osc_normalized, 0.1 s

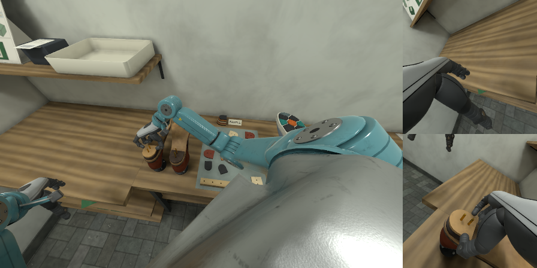R 495 -112 152, -17 18 -97, 76 65 -1, 30, tips 15 17 109, 16 79 109, 6 45 63. L 482 184 187, 0 0 -100, -100 0 0, 96, tips 15 12 123, 21 -106 124, 4 -106 125. Base. Head -42 49. Camera 109 -52 628, 48 -44 -76, -67 -74 0

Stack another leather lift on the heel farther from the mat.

[-0.001, 0.000, -0.015, 0.000, 0.000, 0.000, 0.68, 0.000, 0.000, 0.000, 0.000, 0.000, 0.000, 0.000, 0.000, 0.000, 0.000, 0.000, 0.000, 0.000, 0.000, 0.000, -1.00, 0.000, 0.000, 0.000, 0.000, 0.000, 0.000, 0.000, 0.000, 0.000, 0.000, 0.000, 0.000, 0.000, 0.000]
